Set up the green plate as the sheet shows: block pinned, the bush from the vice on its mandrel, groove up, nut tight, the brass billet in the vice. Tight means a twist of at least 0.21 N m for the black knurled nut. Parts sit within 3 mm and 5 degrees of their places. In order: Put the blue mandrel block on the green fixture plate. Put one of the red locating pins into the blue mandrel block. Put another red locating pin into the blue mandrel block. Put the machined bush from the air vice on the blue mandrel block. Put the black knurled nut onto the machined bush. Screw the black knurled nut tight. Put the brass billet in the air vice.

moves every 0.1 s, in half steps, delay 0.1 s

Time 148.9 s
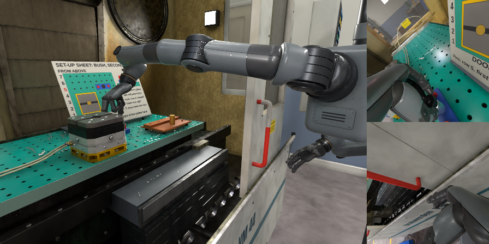C515 R624596455443508418435557551096t517487622i529606623m506607625r482607621e723556417 L431549453500600498564501576024t518474623i525434624m506434624r487458557e511492411

Lt499501500m500500501r500501507
Lt499500500m500499501r500501509
Lt499495500i500502500m500501500r500501506
L500500500500502500500t500489498i500505499m500504498r500499500
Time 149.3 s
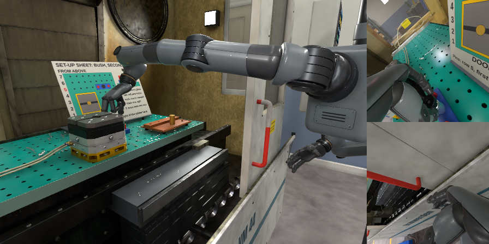C515 R624596455443508418435557551096t517487622i529606623m506607625r482607621e723556417 L431549453500600498564502576025t518475623i525434624m506433624r487460563e511492411

L500500502500504500500t501485497i499507499m500506498r500500497
L502498500500518500500i500506498r500500497
L502498498500538500500t501487497i499508498m500506499r500500497
L500498498502570500500i499509498m500507498r500500497
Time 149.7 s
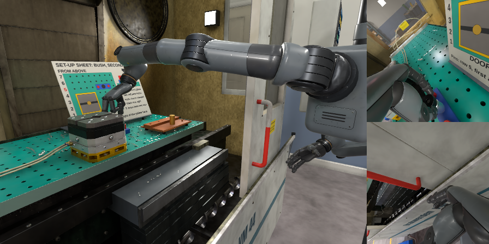C515 R624596455443508418435557551096t517487622i529606623m506607625r482607621e723556417 L431549453500600498569502572020t518471623i525435625m506435624r487459563e510491408

L500496498502598500500t501487496
L500498498502614500500r500499497
L498498498500616500500
L500498498500598500500t500487497i499507498m500504499r500499498
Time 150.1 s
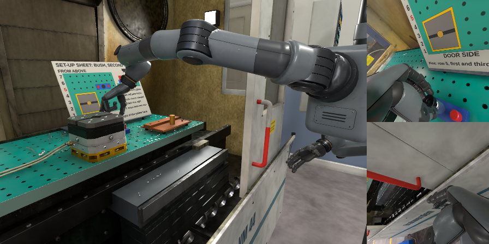C515 R624596455444508418435556551096t517487622i529606623m506607625r482607621e723556417 L431550453500600498599500515019t518472623i525436625m506436624r487459559e508487386

L500500498502576500500t500488497r500499498
L500500498502546500500i500506498
L498498498502518500500t500489497
L498500498
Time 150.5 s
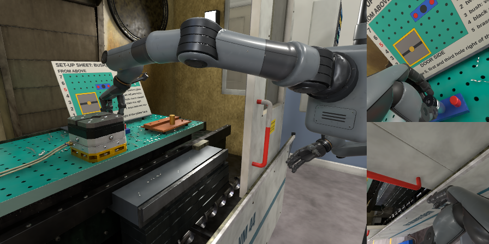C515 R623596455444508418435556551096t517487622i529606623m506607625r482607621e723556417 L431550453500600498591499459020t518472623i525436625m506436624r486458556e509489375

Lt500490497m500503498
Lt500491498i500505499m500503499
L498498498500488500500t500496500i500502500m500501500
L498498498500470500500t500501500i500499500m500500501e500484516
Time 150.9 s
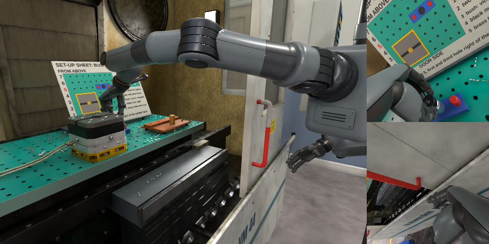C515 R624596455443508418435556551096t517487622i529606623m506607625r482607621e723556417 L431550453500600498590499457020t517472623i525436625m506436624r486457556e509489375

L498498500500440500500i500499500m500499500
L500498500500412500500t500501500i500498500m500498500
L502500502498396500500t500501500i500498500m500497500
L501500506498388500500m500498500
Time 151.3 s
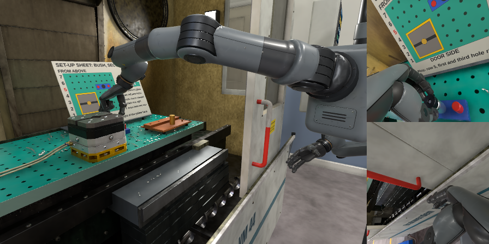C515 R624596455444508418435556551096t517487622i529606623m506607625r482607621e722556417 L431550452500600499600500498024t517475624i525434625m506435624r486457556e508486382

L501502506498394500500
L501502504498408500500
L500502500498438500500m500499500r500501502
L502502500498472500500i500499500r500501504
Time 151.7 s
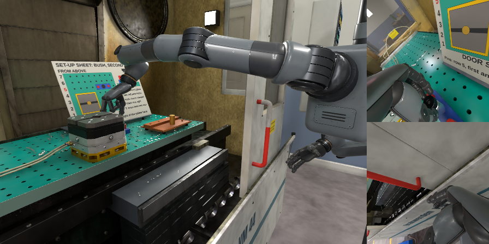C515 R623596455443508418435557551096t517487622i529606623m506607625r482607621e722556417 L430549453500600499578501562027t517476624i525432625m506433624r486457556e509490405

Lm500499500r500501505
Lm500499500r500501505
Lt500499500i500502500m500501500r500501506
L500500502500502500500i500501500m500501500r500501505
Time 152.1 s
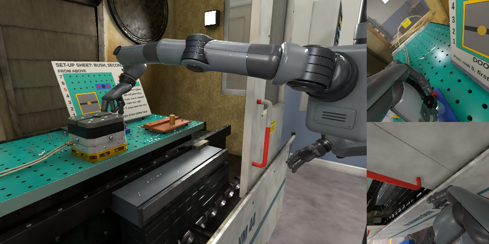C515 R624596455443508418435556551096t517487622i529606623m506607625r482607621e722556417 L431549453500600498564501577028t517476624i526431625m506432624r487459561e511492411

Lt500494499i500503499m500502499
L502500500500502500500t501488498i500506499m500505499r500500498
L502500500500504500500t501484496i499508498m500507498
L502500498500516500500r500500497
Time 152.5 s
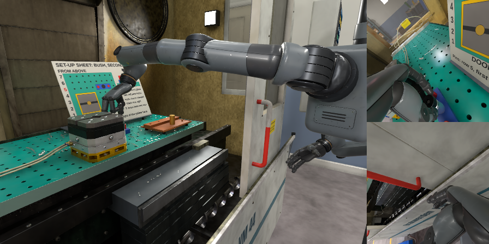C515 R624596455443508418435556551096t517487622i529606623m506607625r482607621e722556417 L431549453500600498565502576022t517472623i525434624m506434624r487460566e511492410

L502500498500534500500t501485496i499508498m500507498r500500497
L502498498500562500500t501486496r500500497
L500496498500592498500r500500497
L500496498502610498500r500500497
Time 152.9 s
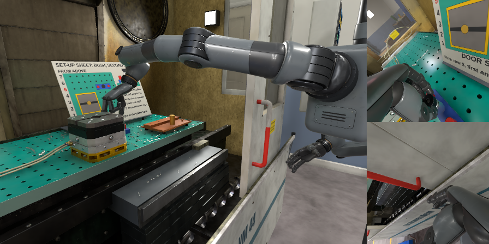C515 R624596455443508418435557551096t517487622i529606623m506607625r482607621e722556417 L431550453500600498583502556020t517471623i525435624m506435624r487460561e509489400

L497498496502616500500
L497498496502604500500
L500498498502582500500t500486496m500505498r500499498
L498500498502552500500
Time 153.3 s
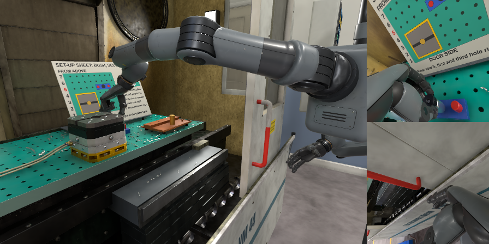C515 R624596455444508418435556551096t517487622i529606623m506607625r482607621e722556417 L431550453500600497598499479020t518471623i525435625m506435624r487460558e508488379

L498500498502522500500
Lt499487496r500498499
hold
Lt499492498i500505499m500503499
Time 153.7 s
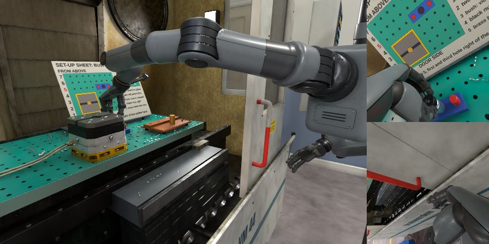C515 R624596455443508418435556551096t517487622i529606623m506607625r482607621e722556417 L431550453500600498590499457020t518471623i525435625m506435624r487458557e509489375

L498498498500490500500t500496499i500502499m500501499
L498498498500476500500t501500500i500499500m500499500r500501500
L498498500500448500500t501500500i500499500
L500498500500418500500t500501500i500498500m500499500e497482553
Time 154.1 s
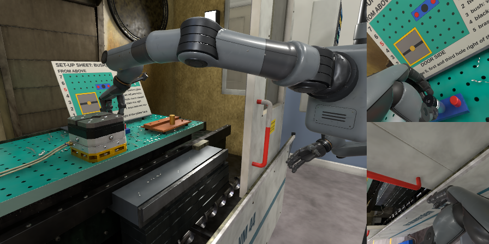C515 R624596455443508418435556551096t517487622i529606623m506607625r482607621e722556417 L431550453500600498594499465022t518473623i525434624m506434624r486457556e509489376

L501498504500398500500t500501500i500498500m500498500
L501500506498388502500
L503502506498390500500
L500502502498404500500
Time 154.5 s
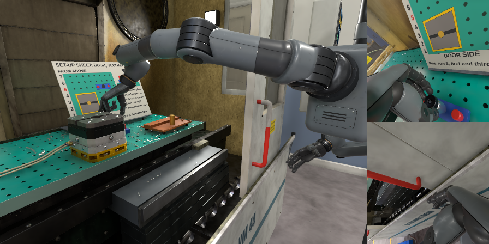C515 R624596455444508418435556551096t517487622i529606623m506607625r482607621e722556417 L431550453500600499594500534026t518475624i525432625m506433624r487458556e508487391

L500502500498430500500m500499500r500501504
L502500502498466500500t499500500r500501505
L502500500r500501504
Lr500501503
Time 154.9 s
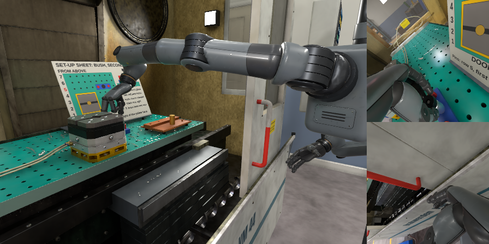C515 R623596455443508418435557551096t517487622i529606623m506607625r482607621e722556417 L431549453500600499564501576027t518475624i525431625m506432624r487459559e510492410

Lr500501504
Lr500500504
L500500502t500497500i500502500m500501501r500500504
Lt500495500i500505500m500504501
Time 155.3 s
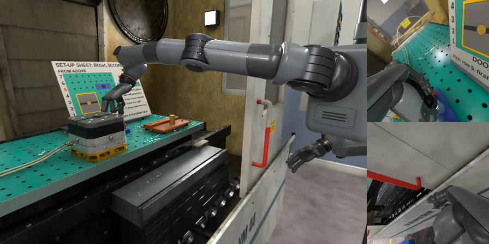C515 R623596455443508418435556551096t517487622i529606623m506607625r482607621e722556417 L431550453500600499564501576027t517475624i525431625m506432624r487460564e510492410

Lt500495500m500505500
Lt499500500i500505500m500506500
Lt500493498i500503499m500503498
Lt502476492i499511496m500510495r500499498
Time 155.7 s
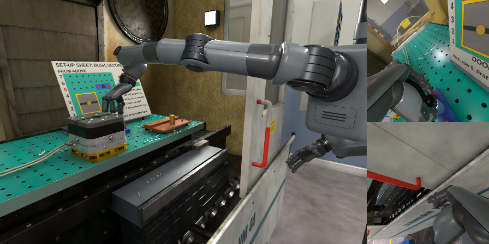C515 R624596455443508418435556551096t517487622i529606623m506607625r482607621e722556417 L431549453500600498565501576022t517474624i525435625m506435625r487460567e511492410

Lt505461483i499517493m500516492r500500497
Lt506458480i498521492m500519491r500500497
L500498498500502500500r500500497
L500500498500512500500m500519491r500500497
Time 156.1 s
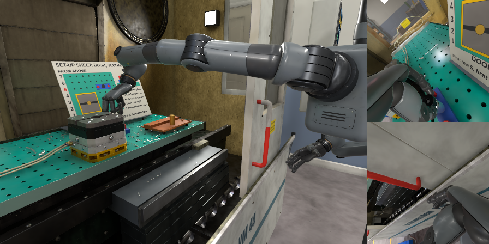C515 R624596455443508418435557551096t517487622i529606623m506607625r482607621e722556417 L431550453500600498565501576018t517471623i525436624m506436624r487460564e511492410

L500502500500524500500r500500497
L500502500500540500500r500500497
L500500500500552500500
L500500498500558500500r500499497
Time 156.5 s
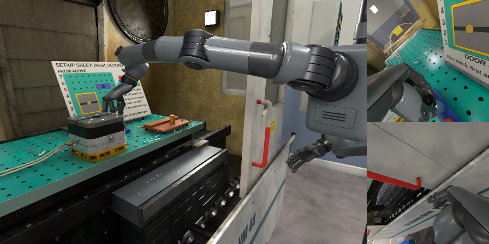C515 R624596455443508418435556551096t517487622i529606623m506607625r482607621e722556417 L431550453500600498577502564018t517470623i525436624m506436624r487460560e509490403

L500502498500558500500
L498502498500548498500
L498500498500536498500t505460480r500499499
L498502500500522500500
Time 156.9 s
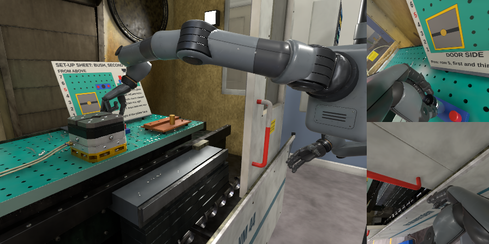C515 R624596455444508418435556551096t517487622i529606623m506607625r482607621e722556417 L431550453500600498596501528018t518470623i525436624m506437624r487459557e508487390

hold
hold
L498500498502522500500
L498500498500542500500
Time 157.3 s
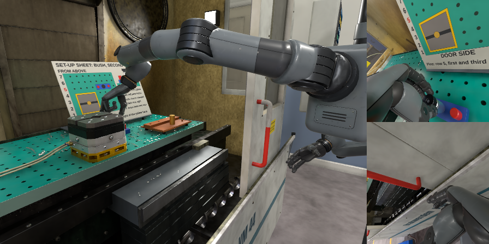C515 R624596455443508418435556551096t517487622i529606623m506607625r482607621e722556417 L431550453500600498598501519018t518470623i525435624m506437624r487458557e508487387

L500502498500550500500
L500502498500548500500
L498502500500530500500
L498502500t502460480i498523491r500499500
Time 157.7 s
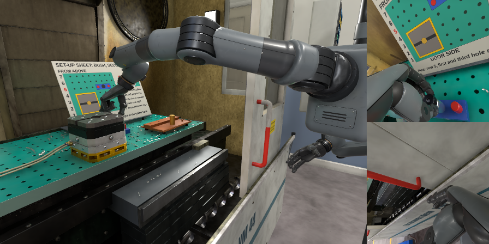C515 R624596455444508418435556551096t517487622i529606623m506607625r482607621e722556417 L431550453499600498599500487017t520470623i525435625m506437624r487458557e508487380

hold
hold
L498502500500514500500
L498502500500524500500t500460480m500517492
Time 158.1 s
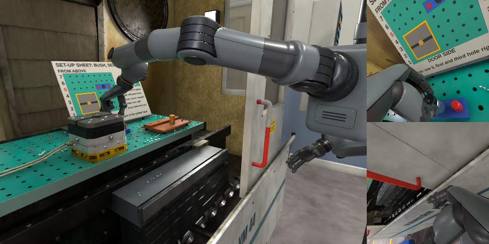C515 R624596455444508418435556551096t517487622i529606623m506607625r482607621e722556417 L431550453499600498599500483017t521470623i525435625m506438624r486457557e508488379

L500500500500518500500
hold
L498502500500504500500
hold
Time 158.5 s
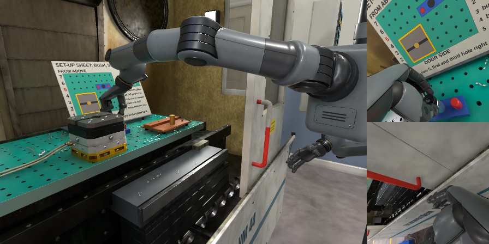C515 R624596455443508418435556551096t517487622i529606623m506607625r482607621e722556417 L431550453499600498596500472018t520470623i525435625m506437624r486457557e508488377

Lt499460480
Lt499469487i499517494m500514494
Lt499489497i500506498m500505498
Lt500501500i500499500m500499500
Lt500501500i500499500
Lt499501500i500499500m500498500
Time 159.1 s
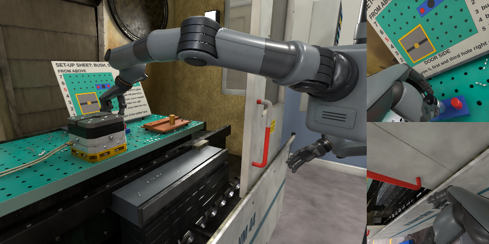C515 R624596455443508418435556551096t517487622i529606623m506607625r482607621e722556417 L431550453499600498596500472019t521472624i525434625m506437624r486457557e508488377

Lt499501500i500498500m500498500
Lt499502499i500496500m500496500
Lt500502499i500498500
L500500500500498500500t500502499
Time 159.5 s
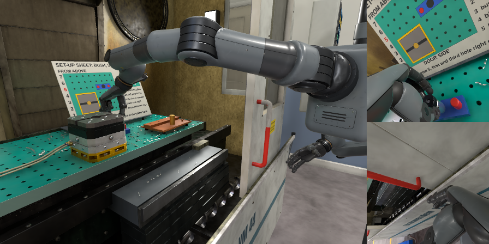C515 R624596455443508418435556551096t517487622i529606623m506607625r482607621e722556417 L431551453499600498596500471027t521475623i526431625m506433624r486457557e508488377

L500498500500484498500t500501500
L502496502500468498500t499500501r500501503
L500496502500452500500t498500501r500502506
L500498502500440502500t497499500r500503507e498488547
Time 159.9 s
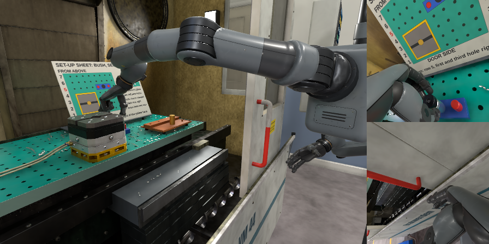C515 R623596455444508418435556551096t517487622i529606623m506607625r482607621e722556417 L431550453501600498599499487029t520477623i526431625m506431624r487458558e508488379

L500498502500434502500r500501506
L500498502498432500500
L500502500498428500500t499500500r500500502
L500502500498428500500
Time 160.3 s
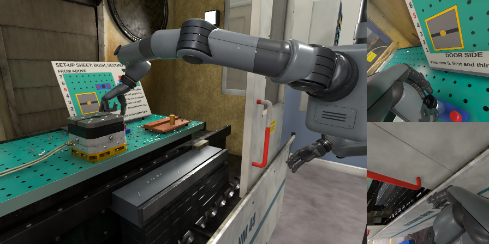C515 R624596455443508418435556551096t517487622i529606623m506607625r482607621e722556417 L431550453500600498593500536028t517476623i526431625m506431624r487459565e508487390

L500500502498454500500r500500501
L502500502500484500500r500500501
hold
L500498498500500500500
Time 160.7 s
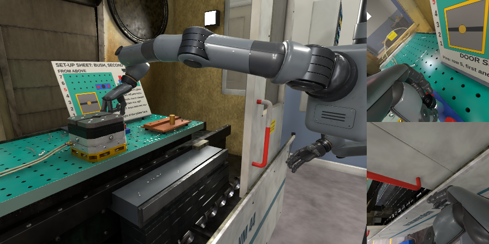C515 R624596455443508418435557551096t517487622i529606623m506607625r482607621e722556417 L431550453500600498580501560028t517476623i526431625m506431624r487460567e509489402

hold
hold
hold
hold
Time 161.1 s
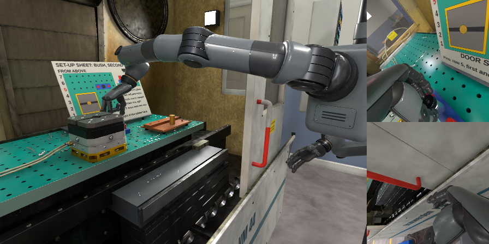C515 R623596455443508418435557551096t517487622i529606623m506607625r482607621e722556417 L431550453500600498580501561028t517476623i526431625m506431624r487460567e509489402

Lt500496500i499505500m500505500
hold
Lt500496500i499506500m500505500
Lt500501500i500501500m500501500
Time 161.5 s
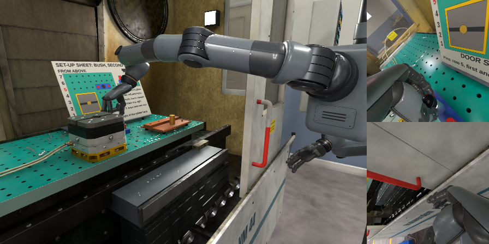C515 R624596455444508418435556551096t517487622i529606623m506607625r482607621e722556417 L431550453500600498580501560023t517474623i525434625m506435625r487460567e509489402

Lt501485496i499508497m500507497r500500499
Lt503469488i499515494m500514493r500500497
Lt505459481i498521492m500519490
Lt506461481m500519491r500500497
L500500498500506500500i498521492r500500497
